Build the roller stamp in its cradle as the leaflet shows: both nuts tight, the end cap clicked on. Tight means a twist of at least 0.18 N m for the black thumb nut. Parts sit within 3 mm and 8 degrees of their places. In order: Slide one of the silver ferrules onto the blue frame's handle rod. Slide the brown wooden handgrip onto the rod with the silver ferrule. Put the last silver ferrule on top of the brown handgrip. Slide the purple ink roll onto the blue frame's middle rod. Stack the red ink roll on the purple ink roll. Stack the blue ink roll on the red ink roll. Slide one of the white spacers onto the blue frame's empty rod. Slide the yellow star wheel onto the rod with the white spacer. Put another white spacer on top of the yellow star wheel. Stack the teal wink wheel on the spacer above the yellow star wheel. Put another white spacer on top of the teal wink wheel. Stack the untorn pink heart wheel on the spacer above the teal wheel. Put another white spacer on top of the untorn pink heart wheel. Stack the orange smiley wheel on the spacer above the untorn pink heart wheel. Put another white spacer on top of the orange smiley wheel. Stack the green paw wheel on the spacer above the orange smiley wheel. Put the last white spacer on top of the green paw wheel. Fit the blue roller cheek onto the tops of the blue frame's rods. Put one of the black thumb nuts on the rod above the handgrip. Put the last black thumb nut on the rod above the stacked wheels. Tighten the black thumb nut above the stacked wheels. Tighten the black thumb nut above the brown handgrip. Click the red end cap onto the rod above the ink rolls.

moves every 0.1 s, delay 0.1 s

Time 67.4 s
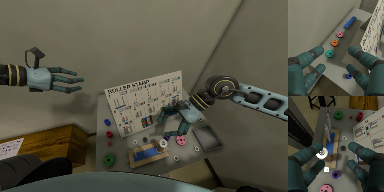C551 R518592293437574477466500594042t519471631i519529631m481529631r481472631e617557263 L426570330551564557574500433040t519528631i519472631m481472631r481528631e373565233 E507551

R475456536501523500500
R474456535501523500500
R473457535501523500500
R473457535500523500500
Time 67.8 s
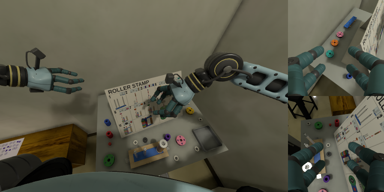C551 R510578306434575495492501600042t519471631i519529631m481529631r481472631e613550271 L426570330551564557574500433040t519528631i519472631m481472631r481528631e373566233 E507551

R473457534501523500500e476469521
R473457534501523501500e473466519
R473457534501523501500
R473458534501523500500
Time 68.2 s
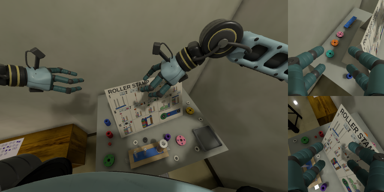C551 R500563319435575512519501598042t519471631i519529631m481529631r481472631e605540279 L426570330551564557574500433040t519528631i519472631m481472631r481528631e373565233 E507551

R473458534501523500500
R473458534501523500500
R474458534501523500500
R474458534501523500500
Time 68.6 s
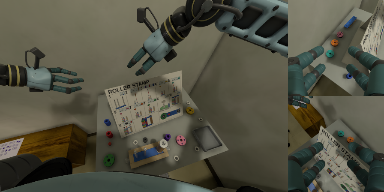C551 R491549331441576528544501590042t519471631i519529631m481529631r481472631e593528285 L426570330551564557574500433040t519528631i519472631m481472631r481528631e373565233 E507551

R475459534501523500500
R475460533501523500500
R479466529502520500500
R483473523502516500500
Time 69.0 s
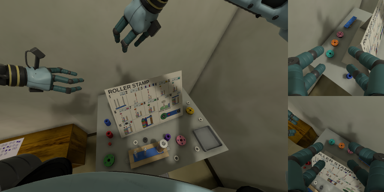C551 R483535344451577542566501575042t519471631i519529631m481529631r481472631e577518287 L426570330551564557574500433040t519528631i519472631m481472631r481528631e373565233 E507551

R491484513502510501500
R496492506
hold
hold
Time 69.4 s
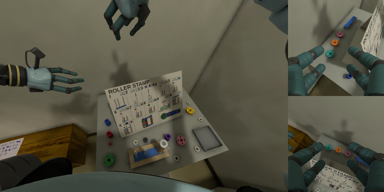C551 R480530349456576548574501567042t519471631i519529631m481529631r481472631e567514287 L427570330551564557574500433040t519528631i519472631m481472631r481528631e373565233 E507551

hold
B500500499
B496505491
B489513476
R500499497 B481523460
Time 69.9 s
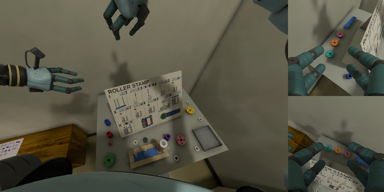C551 R479530349456576548574501567042t519471631i519529631m481529631r481472631e566513287 L426570330551564557574500433040t519528631i519472631m481472631r481528631e373565233 E507551

B474531446
B469537437
B467540431
B468541431
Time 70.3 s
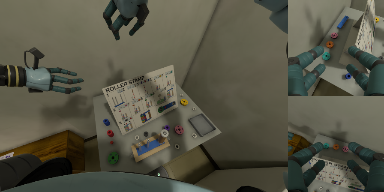C551 R479529349456575548574500567042t519471631i519529631m481529631r481472631e567513287 L426570329551564557574500433040t519528631i519472631m481472631r481528631e373566233 E507551

B470538435
B474532444
B479525456
B486516472
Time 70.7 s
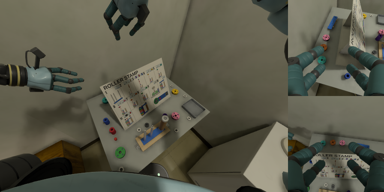C551 R480530349456576548574500567042t519471631i519529631m481529631r481472631e568514288 L427570330552564557574500433040t519528631i519472631m481472631r481528631e374565234 E507551

B494506488
B495496494
B490486489
B481478481
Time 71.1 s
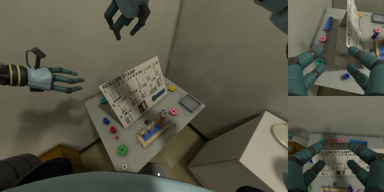C551 R480530349456576548574500567042t519471631i519529631m481529631r481472631e569514287 L427570330552564557574500433040t519528631i519472631m481472631r481528631e374565233 E507551

B474470473
B467464466
B462459461
B458455457
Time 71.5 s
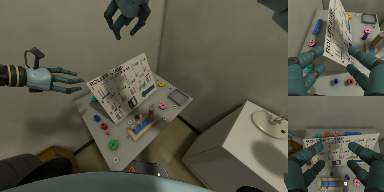C551 R480529348456575548574500567042t519471631i519529631m481529631r481472631e568513286 L427570329551564557574500433040t519528631i519472631m481472631r481528631e374566232 E507551

B455451454
B454450453
B454450453
B456452455
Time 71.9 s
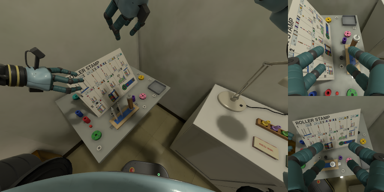C551 R480530349456576548574500567042t519471631i519529631m481529631r481472631e567513286 L427570329551564557574500433040t519528631i519472631m481472631r481528631e373565233 E507551

B459455458
B463460462
B468466467
B475473474
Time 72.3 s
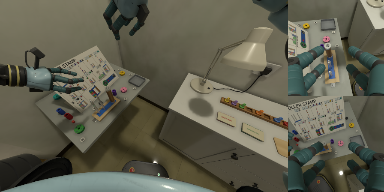C551 R479529349456575548574500567042t519471631i519529631m481529631r481472631e566513288 L426570330551564557574500433040t519528631i519472631m481472631r481528631e372566234 E507551

B483480482
B490489490
hold
hold
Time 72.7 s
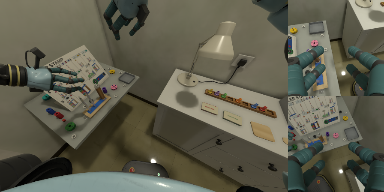C551 R479529349455575549574500567042t519471631i519529631m481529631r481472631e566514288 L426570330551564557574500433040t519528631i519472631m481472631r481528631e372565234 E507551

hold
hold
hold
E501499
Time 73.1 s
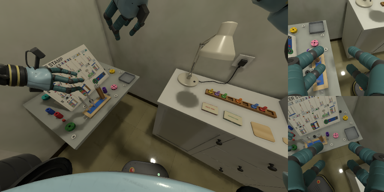C551 R479530349456576548574500567042t519471631i519529631m481529631r481472631e567513287 L427570330552564557574500433040t519528631i519472631m481472631r481528631e374565233 E507551

E516495
E545487
E578478
E602471
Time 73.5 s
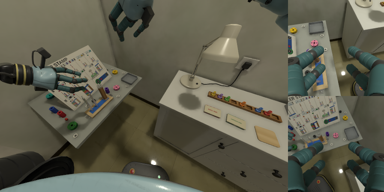C550 R486530350459576551578500563042t519471631i519529631m481529631r481472631e570514283 L432570334555564554570500429040t519528631i519472631m481472631r481528631e373566240 E510550

E607469
E591474
E559483
R500500499
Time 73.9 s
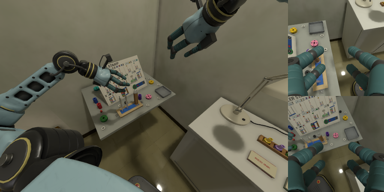C543 R534532343483575563597500525042t519471631i519529631m481529631r481472631e583516247 L478572350572564527535500406040t519528631i519472631m481472631r481528631e386568289 E534543

hold
hold
hold
hold
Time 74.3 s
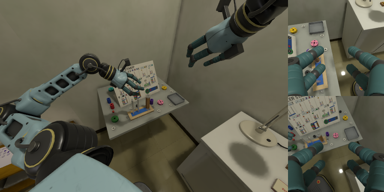C542 R545532338490576565599500515042t519471631i519529631m481529631r481472631e584516238 L490572351574564519525500403040t519528631i519472631m481472631r481528631e392568300 E540541

hold
R502492488 L505506510500500502500m500499500r500501500
R503485478 L511513522499500505500
R506476465 L518521535498500509500
R507472459 L524525543497499512500
R507472461 L527527548497499515500
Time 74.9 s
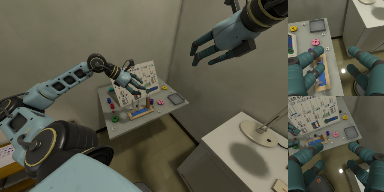C542 R546528332490575565599500515042t519471631i519529631m481529631r481472631e586514234 L493576358571568518524500403040t519528631i519472631m481472631r481528631e395564307 E540541

R505478467 L529527550497500517500
R503486479 L531526551497500518500
L532526551497501518500
L533526550497502517500e565480545
